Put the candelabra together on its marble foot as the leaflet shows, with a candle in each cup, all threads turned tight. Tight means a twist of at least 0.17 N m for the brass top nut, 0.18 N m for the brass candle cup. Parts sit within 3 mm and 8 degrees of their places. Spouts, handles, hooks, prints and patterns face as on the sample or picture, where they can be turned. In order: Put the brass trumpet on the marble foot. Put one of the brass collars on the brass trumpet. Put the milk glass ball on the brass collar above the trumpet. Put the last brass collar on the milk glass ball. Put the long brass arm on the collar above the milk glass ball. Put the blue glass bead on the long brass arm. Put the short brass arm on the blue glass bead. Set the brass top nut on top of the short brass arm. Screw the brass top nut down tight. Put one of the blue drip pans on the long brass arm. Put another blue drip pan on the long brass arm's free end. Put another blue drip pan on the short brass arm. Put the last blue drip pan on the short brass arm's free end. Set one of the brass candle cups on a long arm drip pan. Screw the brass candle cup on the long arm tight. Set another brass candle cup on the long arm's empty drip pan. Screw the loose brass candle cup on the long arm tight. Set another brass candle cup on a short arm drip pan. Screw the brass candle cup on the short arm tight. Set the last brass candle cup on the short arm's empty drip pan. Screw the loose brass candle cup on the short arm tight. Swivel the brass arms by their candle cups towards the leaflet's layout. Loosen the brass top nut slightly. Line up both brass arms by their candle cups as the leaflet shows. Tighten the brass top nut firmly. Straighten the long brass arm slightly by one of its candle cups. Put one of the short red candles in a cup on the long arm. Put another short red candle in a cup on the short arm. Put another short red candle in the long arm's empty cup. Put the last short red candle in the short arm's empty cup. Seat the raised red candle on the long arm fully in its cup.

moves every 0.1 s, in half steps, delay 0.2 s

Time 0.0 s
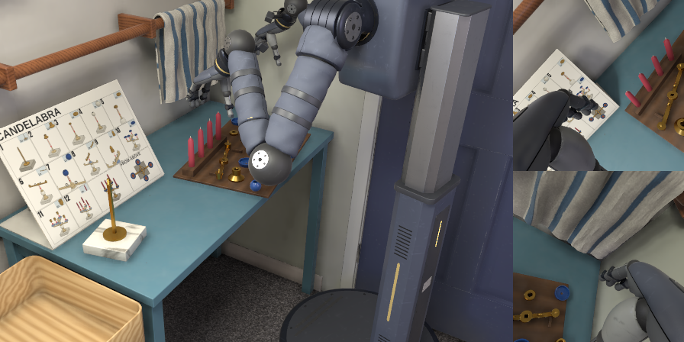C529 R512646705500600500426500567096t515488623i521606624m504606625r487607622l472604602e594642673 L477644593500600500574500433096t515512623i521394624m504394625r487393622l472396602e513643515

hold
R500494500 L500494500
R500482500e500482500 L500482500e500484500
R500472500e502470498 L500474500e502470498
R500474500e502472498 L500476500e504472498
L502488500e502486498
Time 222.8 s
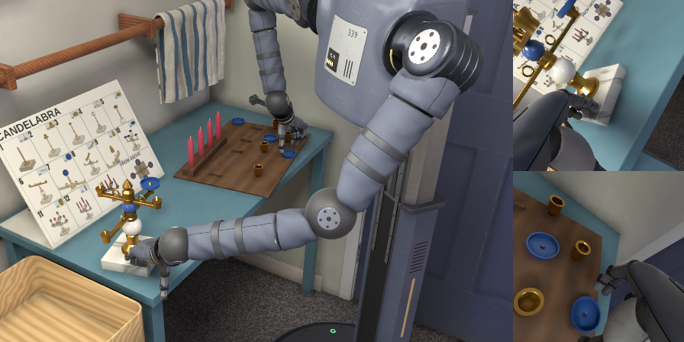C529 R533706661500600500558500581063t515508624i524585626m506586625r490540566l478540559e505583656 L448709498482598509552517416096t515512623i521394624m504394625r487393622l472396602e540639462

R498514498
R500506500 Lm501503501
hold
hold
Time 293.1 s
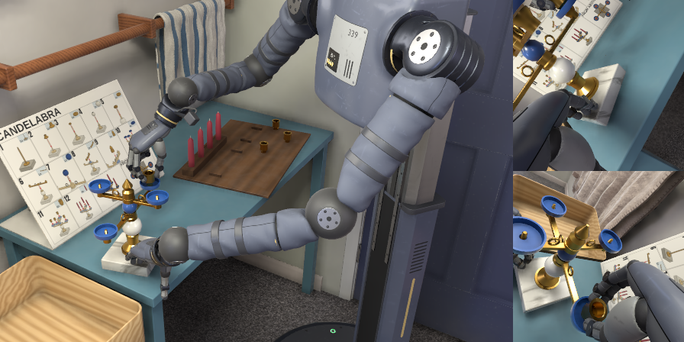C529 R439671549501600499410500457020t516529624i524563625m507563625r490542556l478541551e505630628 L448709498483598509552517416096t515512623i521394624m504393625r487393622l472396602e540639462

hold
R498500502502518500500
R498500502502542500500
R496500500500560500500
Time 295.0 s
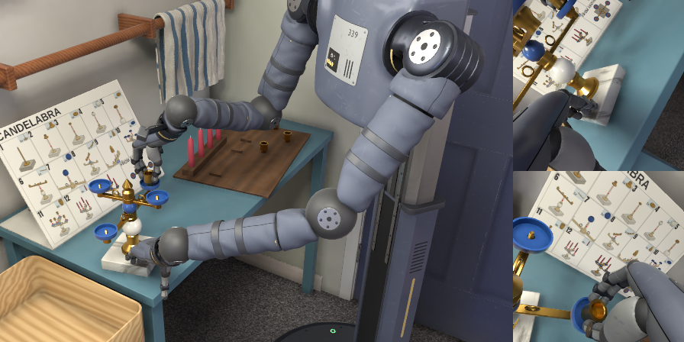C529 R439671549500600500419500559022t515527625i524564625m507563626r490542556l478541551e510647594 L448709498483598509552517416096t515512623i521394624m504394626r487393622l472396602e540639462

R498502500500440500500t500497500i500504500m500505500r500500503l500500503
R500502502500414498500i500503500r500499504l500499503 Lm499501500
R500502502498396498500t500500499i500502500r500500505l501498506e488448621
R500500500498388500500r500500504
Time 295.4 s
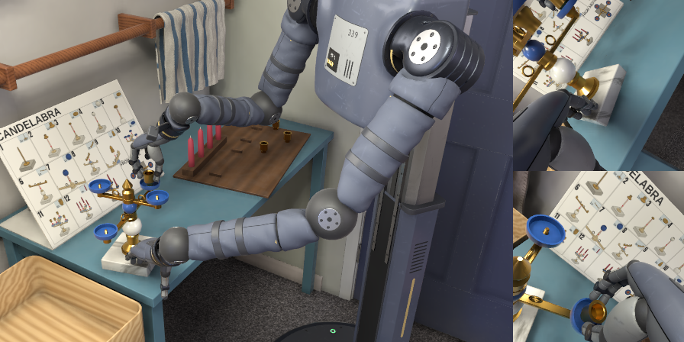C529 R439671549500600500407499538030t516523625i524568625m507569626r490542557l478541552e510646601 L448709498483598509552517416096t515512623i521394624m504394626r487393622l472396602e540639462

R500500498498388500500i500501500r500500503l500500503
R500500498498392500500t499500500r500500502l500500502
R500500498498398500500r500500502
R498498500498404498500 Lm499500500
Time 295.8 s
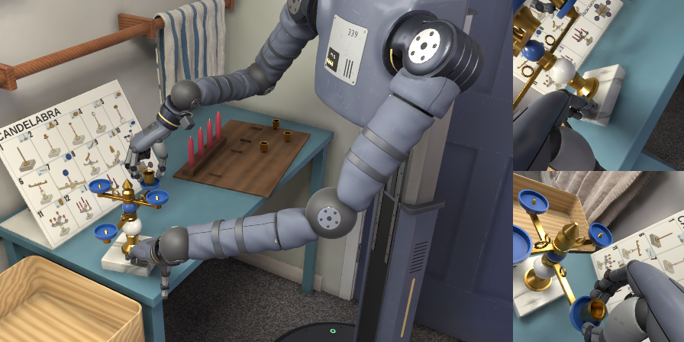C529 R439672550500600501409501458032t516523624i524570625m507570626r490542563l479540557e506632626 L448709498483598509552517416096t515512623i521394624m504394625r487393622l472396602e540639462

R498498500498410498500r500499501l500500501e436426519
R498500500498412500500r500499501e440442499
R496500502498412500500 Lm500500501
R498500500498410498500r500499501
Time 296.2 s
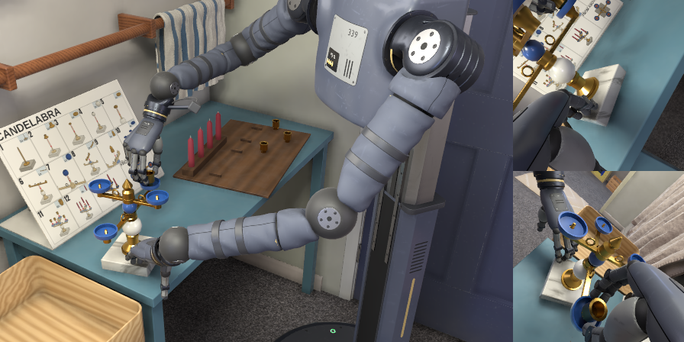C529 R439671549500600501453501412032t515523624i524570625m507570626r490542564l479539559e493615635 L448709498483598509552517416096t515512623i521394624m504394625r487393622l472396602e540639462

R500500498498404498500
R498500498500394500500
R498500498500388500500
R498500498500386500500 Lm499500500
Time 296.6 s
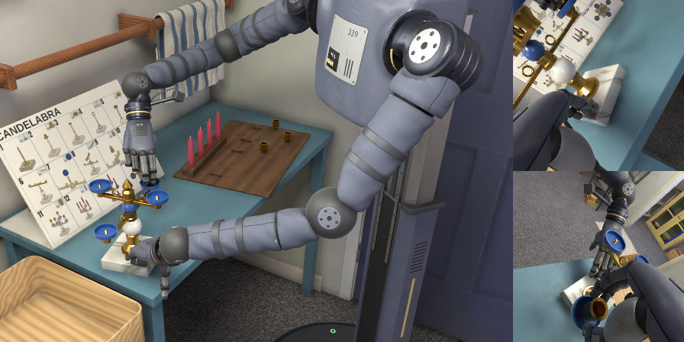C529 R439672550500600500529500404032t515523624i524570625m507570626r490540566l478540559e483613627 L448709498483598509552517416096t515512623i521394624m504394625r487393622l472396602e540639462

R498500500502398500500
R498500500502418500500
R498500500502446500500
R498500500502476500500
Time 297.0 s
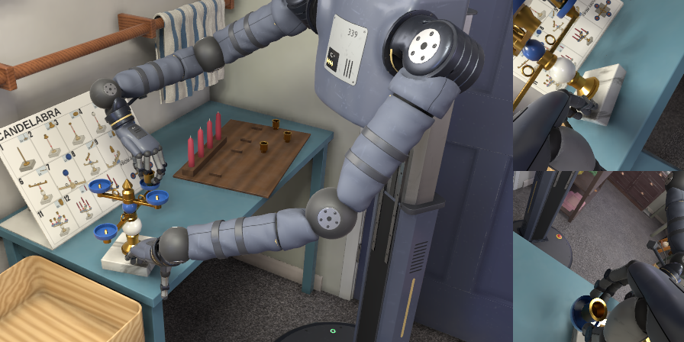C529 R439671549500600500590500456032t515523624i524570625m507570626r490540566l478540559e472613609 L448709498483598509552517416096t515512623i521394624m504394625r487393622l472396602e540639462

hold
R500502502
Rm500498499
Rt500504500i500496500m500494499
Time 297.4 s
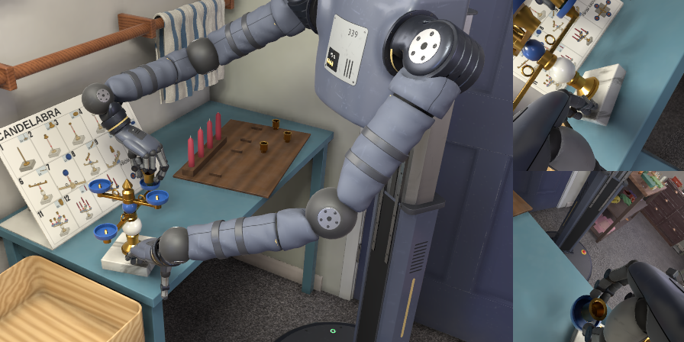C529 R439671549500600500598500479032t515523624i524570625m507570626r490540566l478540559e469612603 L448709498483598509552517416096t515512623i521394624m504394625r487393622l472396602e540639462

R500500500
R500500500500498500500t500504500i500496500m500496500
R500500500500496500500t500503500i500496500m500501500
Rt500503500i500496500
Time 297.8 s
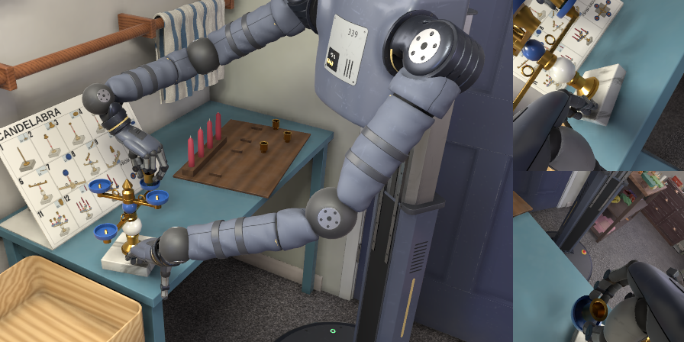C529 R439671549500600500598500479026t515526624i524567625m507566625r490540566l478540559e469612603 L448709498483598509552517416096t515512623i521394624m504394625r487393622l472396602e540639462

R498502500500502498500t500499500i500496500 Lm499500501
Rt500499500i500499500
R498500498500502500500t501506499i499498499m499497499r500500499
R498500498500518500500t501510498i499496499m499495499r500500497l501500497
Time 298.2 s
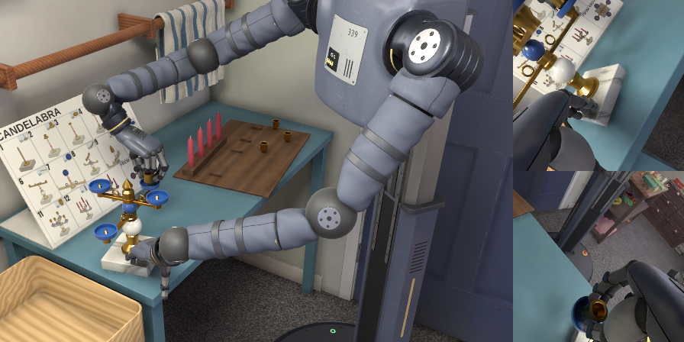C529 R439671550500600500598500480023t515527624i524564626m507567625r490540566l478540559e469612603 L448709498483598509552517416096t515512623i521394624m504394625r487393622l472396602e540639462

R498502500500542500500
R500500500500566500500t500509498i499495499m500496499r500500497e524504554
R500500500500586500500t500511497i499494498m500495498r500500497l501500498
R500502500500596500500t501513497i499493498l501500498
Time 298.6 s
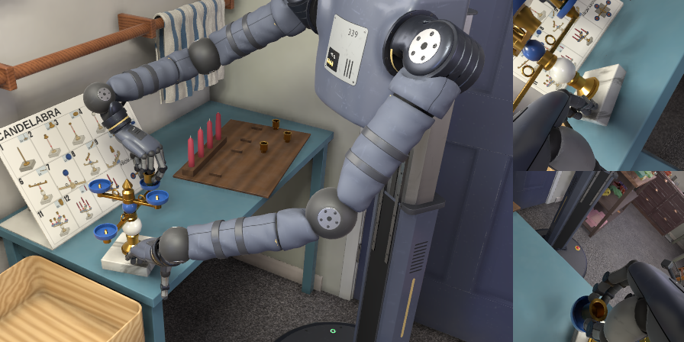C529 R439671549500600501594500465021t515529624i524564625m506565625r490540563l479540557e471613606 L448709498483598509552517416096t515512623i521394624m504394626r487393622l472396602e540639462

R498502500500600502500m500495498r500500497l500500498
R498500500498590502500l500500498 Lm499499500
R498500500498572500500t501514496i499493498m500494498r500501497l500500498
R498500500498546500500t501513496l500501498
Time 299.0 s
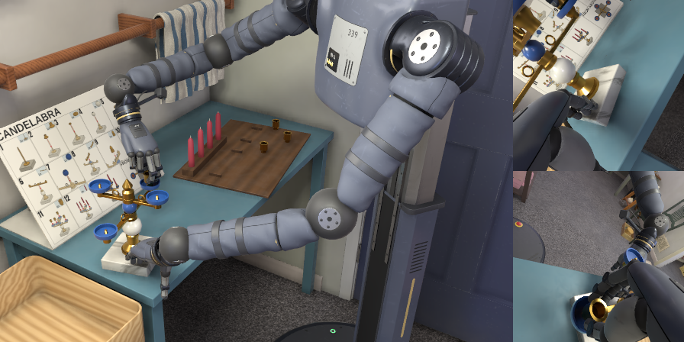C529 R439672549500600501549501413020t515529624i524563625m506565625r490540560l479540555e480614622 L448709498483598509552517416096t515512623i521394624m504394626r487393622l472396602e540639462

R498500500498520500500t501512496m500494498l500501498
Rr499501499 Lm499500500
Rt502512497r499501499l500501499 L500506500
hold
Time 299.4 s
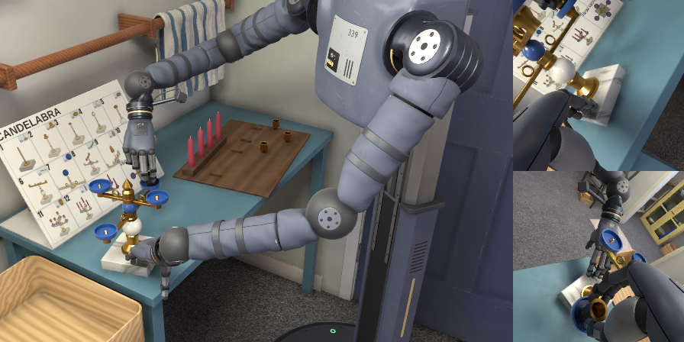C529 R439671549500600500514500401020t514530624i524563625m506565625r490541558l479541552e486613630 L449709498483598509552517416096t515512623i521394624m504394625r487393622l472396602e540639462

R498500500502512500500 L500506500498500498500
R498500500502530500500r500502499
R498500500500542500500e514486525
R498500500498546500500
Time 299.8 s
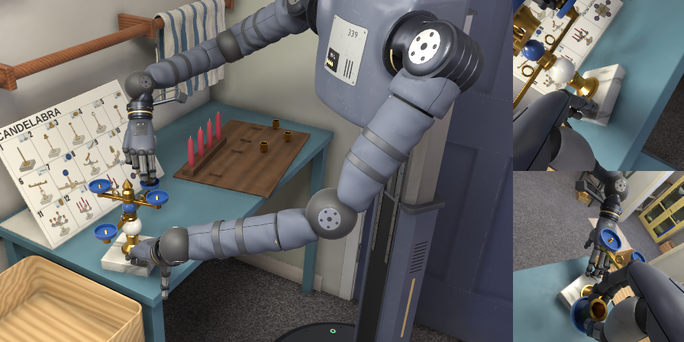C529 R439671549500600500510500401020t515529624i524563625m506565625r490542557l478541551e486613630 L448709498483598509552517416096t515512623i521394624m504393625r487393622l472396602e540639462

R498500500500534500500
R498500500500514500500
hold
hold
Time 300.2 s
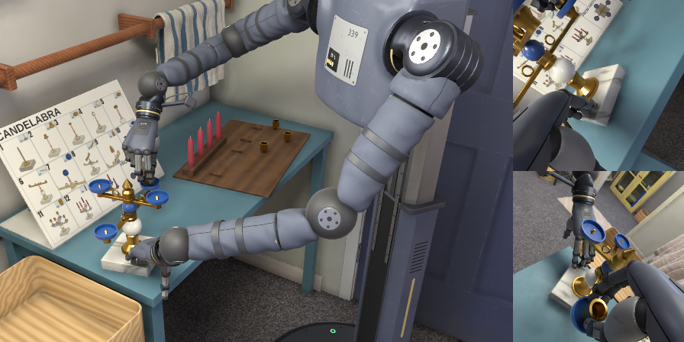C529 R439671549500600500480500402020t515529624i524563625m506565625r490543556l478542551e489611635 L449709498483598509552517416096t515512623i521394624m504394625r487393622l472396602e540639462

R498500500500508500500t501515495i498492497m500493497
R498500500500518500500t501517494i498491497
R498500500500522500500t501515495i498492497
R498500500500520500500t501512496i499494498m500495498
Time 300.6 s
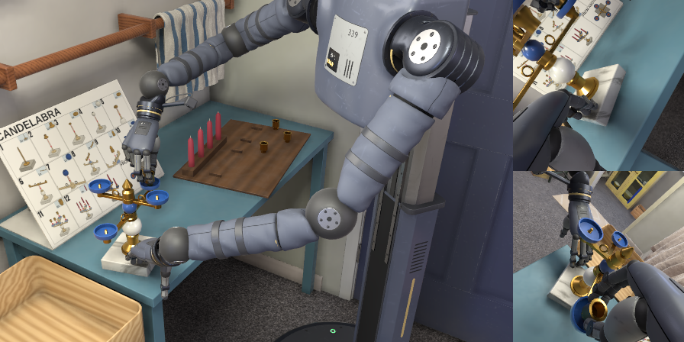C529 R439671549500600500477500403020t515529624i524563625m506565625r490543556l478542551e489611635 L449709498483598509552517416096t515512623i521394624m504394625r487393622l472396602e540639462

R498500500500512500500t501512497 Lm500500501
hold
hold
hold
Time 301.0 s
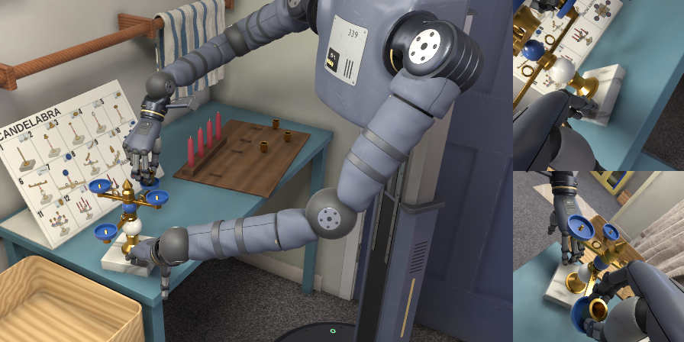C529 R439672549500600500464500407020t515529624i524563625m507565625r490543556l478542551e491611636 L449709498483598509552517416096t515512623i521394624m504393625r487393622l472396602e540639462

R498500500500528500500
R498500500500558500500e524522502
R500500500500578500500e545558485
R500500500500590500500t501513496i498493498 Lm499500500
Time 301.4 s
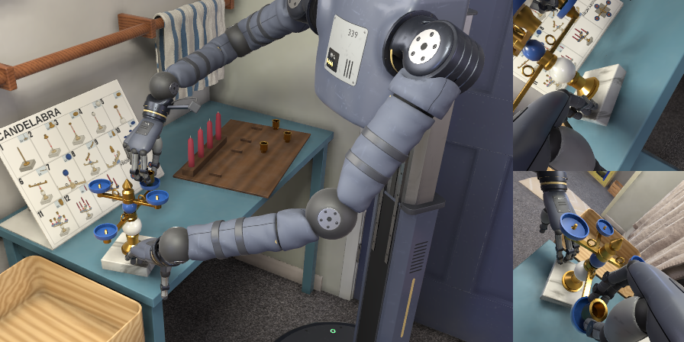C529 R439672549500600500450500413020t515529624i524563625m507565625r490543556l478542551e492611637 L448709498483598509552517416096t515512623i521394624m504394626r487393622l472396602e540639462

R498500500500600500500t502515496i498492498m499493498
R498500500502608500500t502517495i498491497m499492497
R498500500502600500500t502518494m499491497
R498500502502580500500i498490497
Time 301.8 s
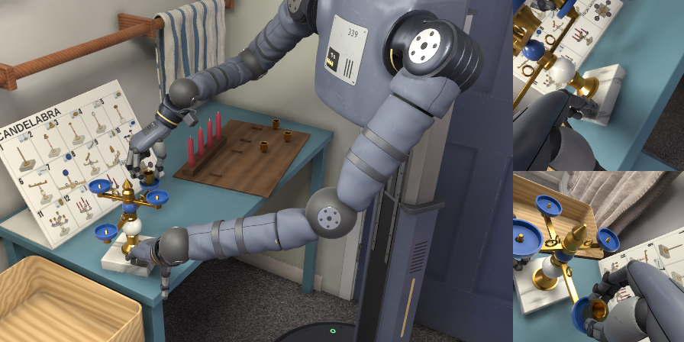C529 R439672549500600499406500465019t515530624i524563625m506565625r490543556l478542551e501626630 L448709498483598509552517416096t515512623i521394624m504393625r487393622l472396602e540639462

R498500502502550500500t503514496i499492498m500493498
Rt503513496i499493498m500494498
R500500502500504500500t504515495i498492497m500493497
Rt505518495i498491497m500492497
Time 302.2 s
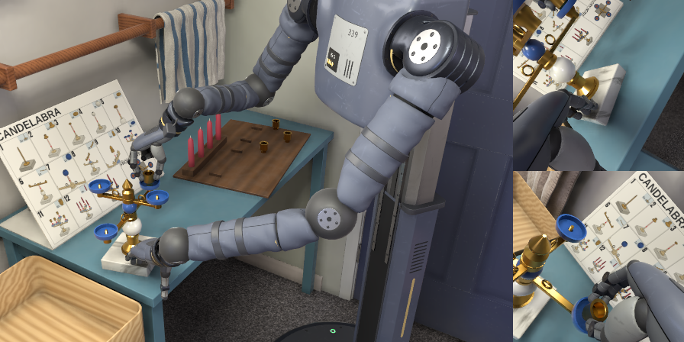C529 R439672549500600499401500514019t513530624i524563625m506565625r490543556l478542551e506639614 L448709498483598509552517416096t515512623i521394624m504393625r487393622l472396602e540639462

hold
R500500502502506500500
R498500502500514500500t505518494 Lm499501501
R498500502500518498500
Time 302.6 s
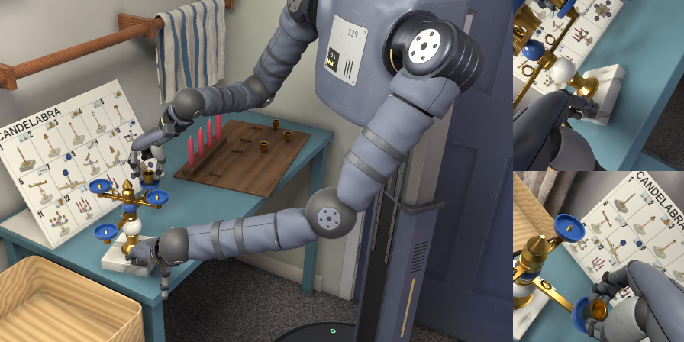C529 R439672549499600499401500517019t513530624i525563625m506565625r490543556l478542551e506639613 L448709498483598509552517416096t515512623i521394624m504393625r487393622l472396602e540639462

R498500502500520498500
R498500502500514500500
R500500502500506500500
hold
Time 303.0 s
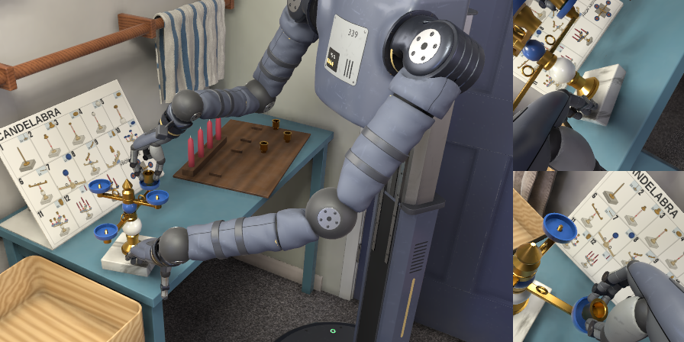C529 R439672549500600499405500530019t513530624i525563625m506565625r490543556l478542551e506641609 L448709498483598509552517416096t515512623i521394624m504394625r487393622l472396602e540639462

hold
Rt504512497i498494498m500494498
R498500502502498500500t501503500i499499500m500499500 Lm499501500
R498500502500496500500t500499500i500501500m500501500
R500500502500492500500t500498500i500503500m500503500
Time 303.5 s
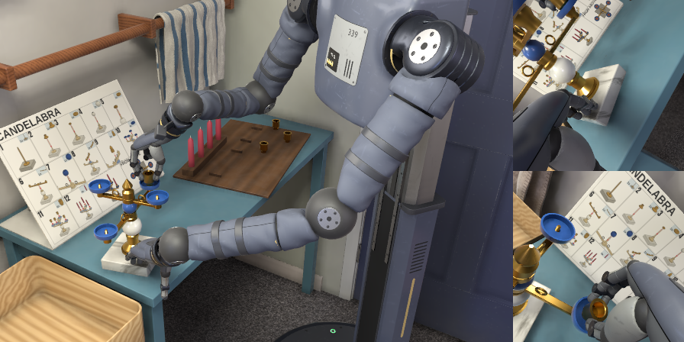C529 R439672549500600499405500531019t513530624i525563625m506565625r490543556l478542551e506642608 L448709498483598509552517416096t515512623i521394624m504394625r487393622l472396602e540639462

R500500502500474500500t500498500i500504500m500504500
R500502502500450498500t500497500i500504500m500504500
R500502502500428498500m500502500
R500502498500412500500e479436591 Lm500501501
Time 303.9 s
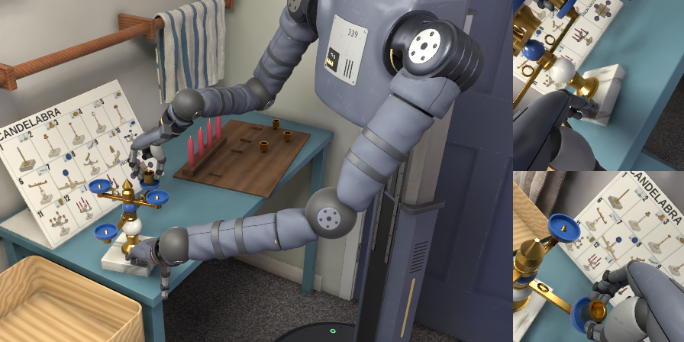C529 R439671549500600500401500517026t513527624i525566625m506568625r490543556l478542551e506641611 L448709498483598509552517416096t515512623i521394624m504394625r487393622l472396602e540639462

R500500498498406500500t501499500i500502500r500498503l500499501
R500500500498406498500i499502500r500499503l501498505
R500500500498404500500t502499500r500498506l500499504
R498500498498406500500r500500504l500499503
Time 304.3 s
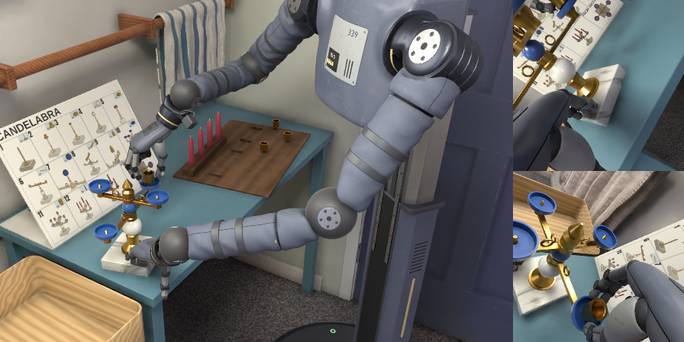C529 R439672550500600501411500453030t513525624i525569625m506570625r490542557l478541552e502628629 L448709498483598509552517416096t515512623i521394624m504394625r487393622l472396602e540639462

R496498500498422500500m500501500r500500502l500500502
R498498500498440500500r500500502
R500500500498466500500r500500502l501500502e482482501
R498500500r500500502
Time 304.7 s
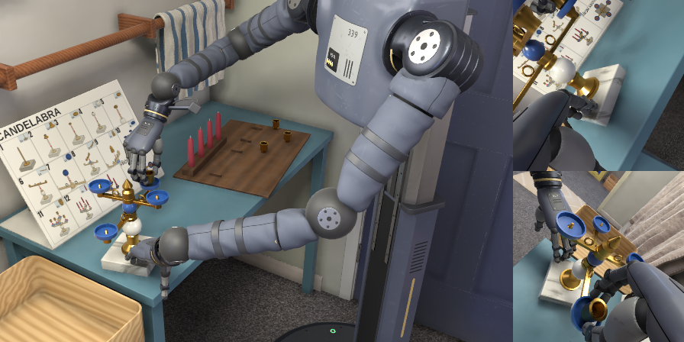C529 R439671549500600501456500410032t515524624i524570625m506570625r490541562l478540556e493613636 L448709498483598509552517416096t515512623i521394624m504394625r487393622l472396602e540639462

Rr500500502l500500502 Lm499500500
Rl500500502
Rr500499501
Rr500499501
hold
R500502500
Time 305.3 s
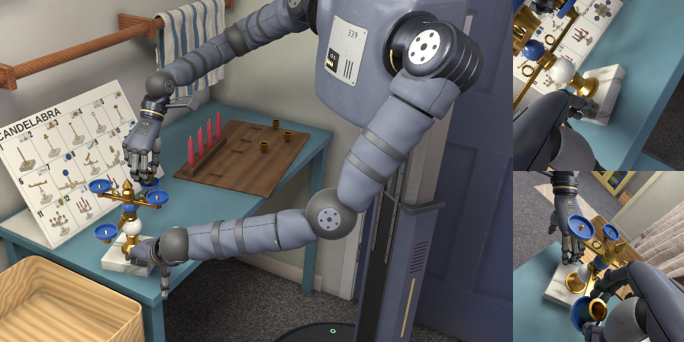C529 R439671549500600500465500406032t515524624i524570625m506571625r490540566l478539560e490611636 L448709498483598509552517416096t515512623i521394624m504394625r487393622l472396602e540639462

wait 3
R498500498500498498500t500505500i500495500m500495500
hold
R498500498500498500500i500495500m500495500 Lm500500501
R498500500500496500500t500499500i500495500m500495500
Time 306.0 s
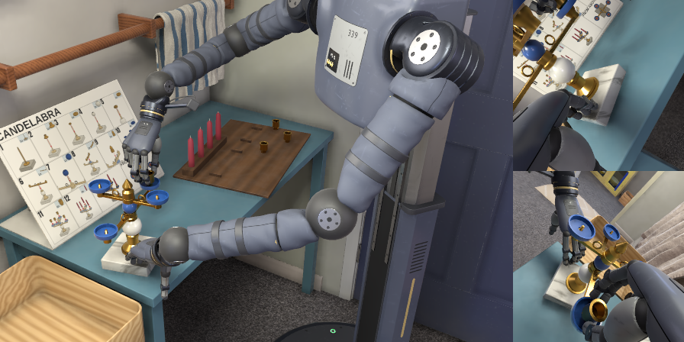C529 R439672549500600500466500406030t515525624i524569625m506570625r490540566l478539560e490611636 L448709498483598509552517416096t515512623i521394624m504394625r487393622l472396602e540639462

R498500500500498500500i500495500m500495500
R498500500500502500500t500501500i500499500m501500500
R498500500500504500500t501510498i499497499m500498499r500500499l501500499
R500500502500506500500t501518496i499494498m500495498r500500497l501500497
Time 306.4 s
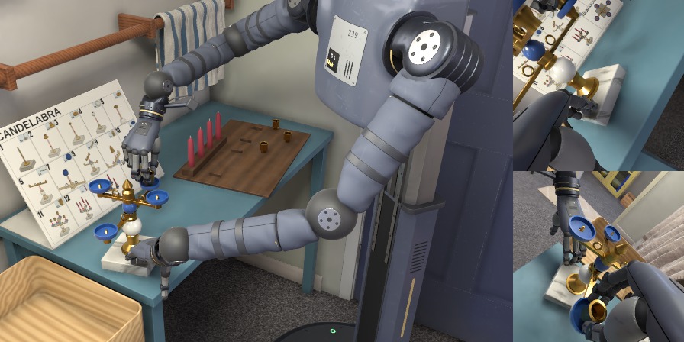C529 R439671549500600500467500406023t515525625i524563626m506563626r490540566l478539560e490611636 L448709498483598509552517416096t515512623i521394624m504394625r487393622l472396602e540639462

R500500500500520500500t502522493i498491497m499492496
R498500500500540500500t502520494m499491496r500500497l501500497
R498500498500558500500t503520494i498489497m499490496r500500497l501500498 Lm499500500
R498500498500568500500t505518495i499490497m500491497l500500498
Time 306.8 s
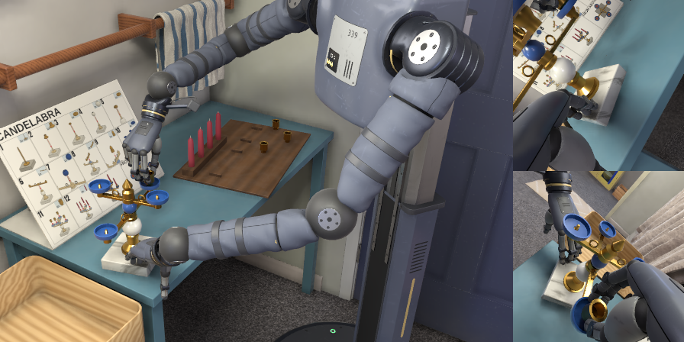C529 R439672549501600500456500410019t513529624i524563625m506564625r490540563l479540557e491611636 L448709498483598509552517416096t515512623i521394624m504394626r487393622l472396602e540639462

R496498500500564500500t508520494m500490496r500500497l500500498
R496500500500552500500i498491497l500500498
R496500500500530500500t510520494m499489496r500501497l500501498
Rt511521494l500501498
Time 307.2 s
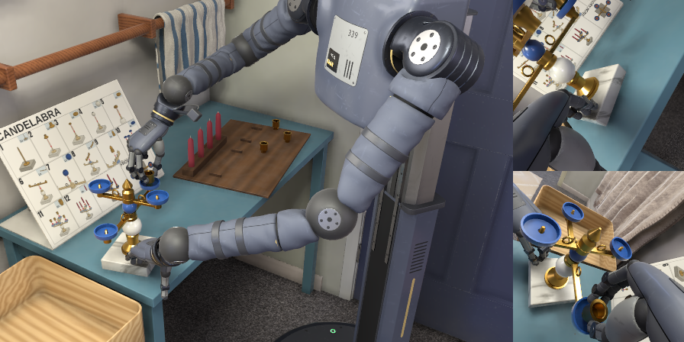C529 R439672549501600499421500439018t510529624i525561625m507564625r490540560l479540554e496617635 L448709498483598509552517416096t515512623i521394624m504394625r487393622l472396602e540639462

hold
Rt513521494r500501499l500501498
R498498500500502500500
R498500500500510500500
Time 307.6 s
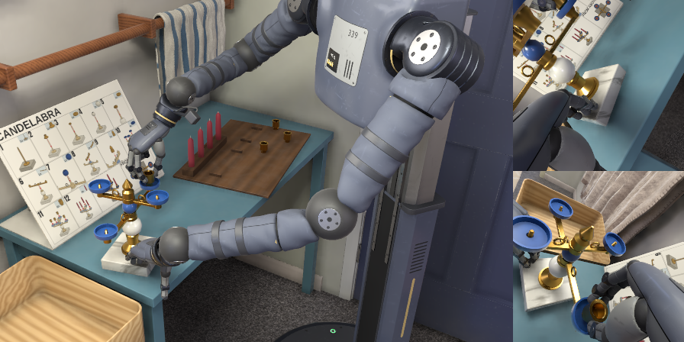C529 R439672549501600499416500446018t510529624i524561625m506563625r490541557l478541552e497620634 L448709498483598509552517416096t515512623i521394624m504394625r487393622l472396602e540639462

R498500500500518500500t513521493r499501499
R498500500500522500500
R498500500500522500500
hold
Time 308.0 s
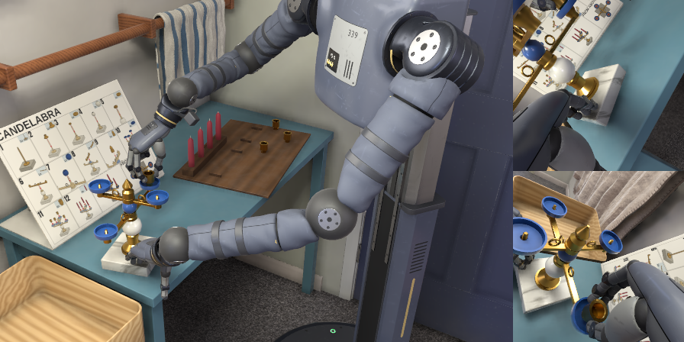C529 R439672549500600499413500451019t511529624i524561625m506563625r490542557l478541551e498622633 L448709498483598509552517416096t515512623i521394624m504394625r487393622l472396602e540639462

Rt514522493r500501499 Lm500501501
R498500500502502500500
hold
hold
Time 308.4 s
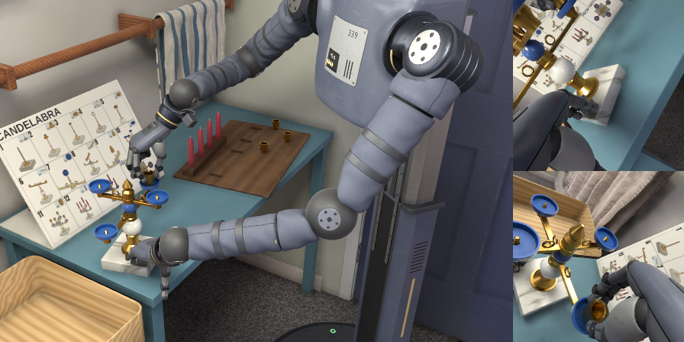C529 R439672549500600499409500459019t512528624i524561625m506563625r490543556l478541551e499624631 L448709498483598509552517416096t515512623i521394624m504394625r487393622l472396602e540639462

R498500500500512500500
R498500500500520500500
R498500500500522500500
R498500500500522500500
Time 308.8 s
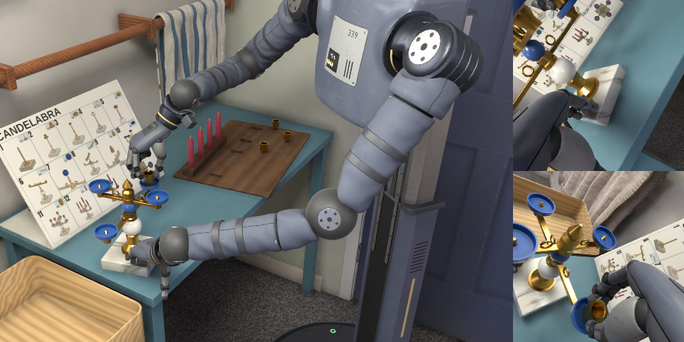C529 R439672549500600500407500464019t512528624i524561625m506563625r490543556l478541551e499625630 L448709498483598509552517416096t515512623i521394624m504394626r487393622l472396602e540639462

R498500502500516500500
hold
hold
Rt505515495i498494498m499491496
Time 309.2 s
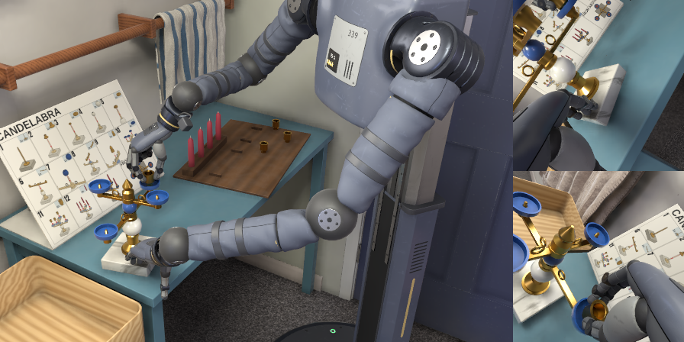C529 R439672549500600499403500475018t518530624i524561625m506564625r490543556l478541551e501629627 L448709498483598509552517416096t515512623i521394624m504393626r487393622l472396602e540639462

R498498502t502505499i499498499m500497499
Rt500499500i500501500m500501500 Lm499501500
Rt500498500i500502500m500502500
Rt500497500i500503500m500503500
Rt500497500i500504500m500504500
Rt499492500i500511500m500508500r500498504l500499503
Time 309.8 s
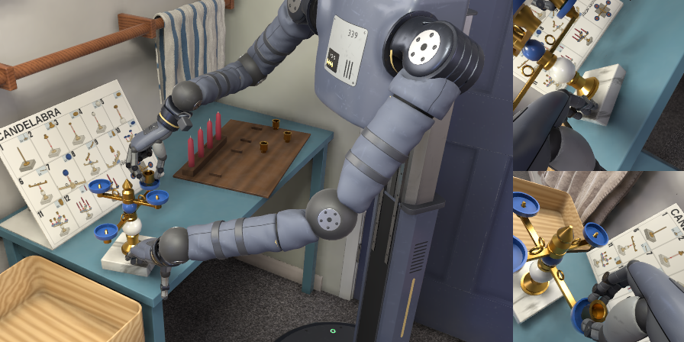C529 R439671549500600499403500476023t518527625i524563625m506566626r490543556l478541551e501629627 L448709498483598509552517416096t515512623i521394624m504394625r487393622l472396602e540639462

Rt498494500r500499504
Ri500506500r500498507l501498506
Rl501499503
Rt499500500r500500504
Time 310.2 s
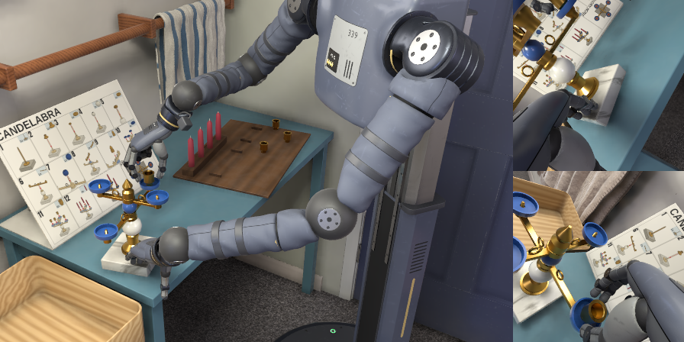C529 R439671549500600499403500476038t516520625i524573625m506573626r490542559l478540553e501629627 L448709498483598509552517416096t515512623i521394624m504394625r487393622l472396602e540639462

Rr500500502l500500502
Rr500500502
R500498500r500500502
R500496500l500500502
R498488500r500500501
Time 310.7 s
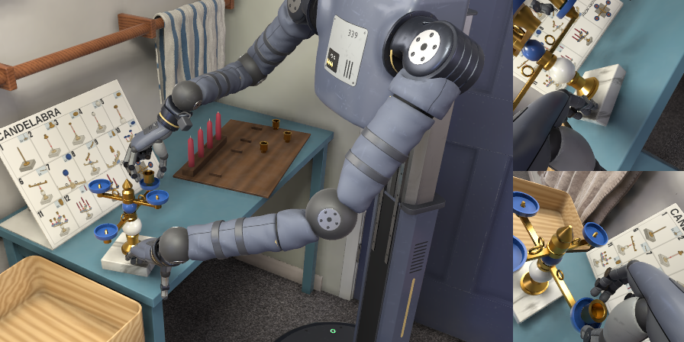C529 R439671549500600499403500476039t515520625i524574625m506574626r490541565l478539558e501629627 L448709498483598509552517416096t515512623i521394624m504394625r487393622l472396602e540639462

R498474500l501500501
R500454504
R501438514500504498500
R501426538500516498500
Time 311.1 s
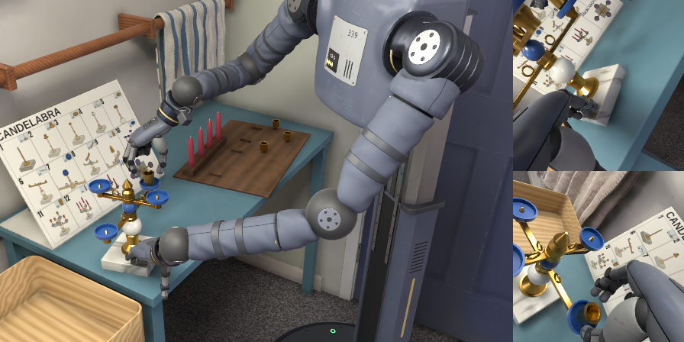C529 R439667549500600499403500476039t515520625i524574625m506574626r490541566l479539559e500628627 L448709498483598509552517416096t515512623i521394624m504394625r487393622l472396602e540639462

R503428566500528500500 Lm500501501
R506450599500540500500
R509476621500550498500
R508502631500554498500
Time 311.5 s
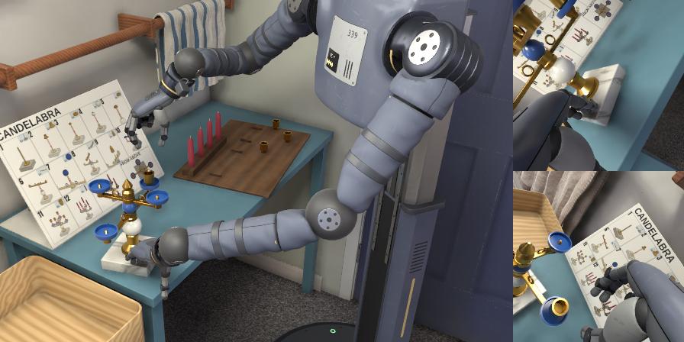C529 R439651560500600499400499491039t515520625i524574625m506574626r490541566l479539559e498622633 L448709498483598509552517416096t515512623i521394624m504393625r487393622l472396602e540639462

R510520633502556500500
R512532631502556500500
R514538629502556500500
R522542628502558498500
